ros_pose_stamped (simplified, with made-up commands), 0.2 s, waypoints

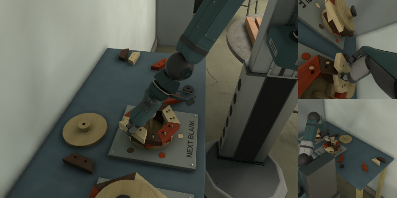R 408 -534 104, -18 -34 -92, 87 -49 1, 17, tips 16 25 124, 15 69 125, 7 45 63. Base. Camera 848 -402 631, -73 -15 -66, -19 98 -1
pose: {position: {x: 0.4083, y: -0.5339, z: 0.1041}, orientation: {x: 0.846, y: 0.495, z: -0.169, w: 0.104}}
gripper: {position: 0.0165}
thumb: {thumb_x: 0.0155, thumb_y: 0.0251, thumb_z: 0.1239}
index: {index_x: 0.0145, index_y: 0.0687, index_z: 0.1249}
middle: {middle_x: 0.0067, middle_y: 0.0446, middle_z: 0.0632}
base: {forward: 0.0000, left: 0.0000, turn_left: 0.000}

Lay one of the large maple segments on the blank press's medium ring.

pose: {position: {x: 0.4078, y: -0.5334, z: 0.0971}, orientation: {x: 0.846, y: 0.493, z: -0.167, w: 0.112}}
gripper: {position: 0.0017}
thumb: {thumb_x: 0.0174, thumb_y: 0.0498, thumb_z: 0.1160}
index: {index_x: 0.0184, index_y: 0.0442, index_z: 0.1169}
middle: {middle_x: 0.0067, middle_y: 0.0456, middle_z: 0.0622}
base: {forward: 0.0001, left: 0.0000, turn_left: 0.000}
